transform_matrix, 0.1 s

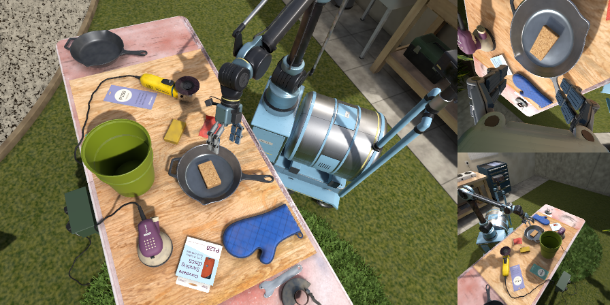R 393 596 223, -12 49 -86, -45 -80 -39, 107. Camera 265 1097 1082, 10 -48 -87, -93 -35 8
matrix: 0.887 -0.445 -0.119 0.393 -0.338 -0.804 0.488 0.596 -0.313 -0.393 -0.864 0.223; gripper: 0.107

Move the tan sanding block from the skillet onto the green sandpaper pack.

matrix: 0.806 -0.551 -0.215 0.418 -0.416 -0.787 0.457 0.609 -0.421 -0.279 -0.863 0.186
